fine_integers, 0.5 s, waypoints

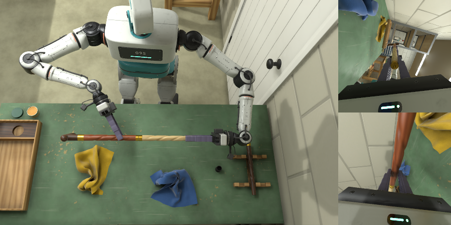R 527 -61 191, 80 53 -30, -34 -2 -94, 26. L 509 247 192, 7 -100 -1, 40 2 92, 23. Base. Camera 878 144 1413, -37 1 -93, -7 100 3
52651,-6063,19098,-16023,10486,-5570,2584,50911,24677,19165,15398,3720,-2673,2276,0,0,0

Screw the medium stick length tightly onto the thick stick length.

52621,-6072,19188,-16077,10416,-5590,0,50847,24699,19234,15317,-4927,5811,1752,-3,-1,1
